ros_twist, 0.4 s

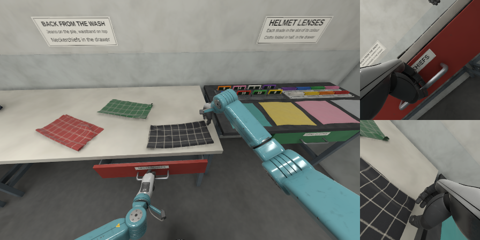R 655 -145 913, 0 1 -100, 100 9 0, 32, tips 15 24 124, 21 71 125, 4 70 126. L 421 138 718, 50 2 -87, -87 -4 -50, 6, tips 15 -39 124, 22 -60 125, 5 -60 126. Base. Head 0 42. Camera 153 0 1368, 74 0 -67, 0 -100 0

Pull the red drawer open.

right_twist: {linear: {x: 0.000, y: 0.000, z: 0.000}, angular: {x: 0.00, y: 0.00, z: 0.00}}
right_gripper: {position: 0.032}
right_thumb: {thumb_x: 0.000, thumb_y: 0.000, thumb_z: 0.000}
right_index: {index_x: 0.000, index_y: 0.000, index_z: 0.000}
right_middle: {middle_x: 0.000, middle_y: 0.000, middle_z: 0.000}
left_twist: {linear: {x: 0.000, y: 0.000, z: 0.000}, angular: {x: 0.00, y: 0.00, z: 0.00}}
left_gripper: {position: 0.000}
left_thumb: {thumb_x: 0.000, thumb_y: 0.000, thumb_z: 0.000}
left_index: {index_x: 0.000, index_y: 0.000, index_z: 0.000}
left_middle: {middle_x: 0.000, middle_y: 0.000, middle_z: 0.000}
cmd_vel: {linear: {x: -0.064, y: -0.005}, angular: {z: 0.000}}
head: {pan: 0.00, tilt: 0.00}
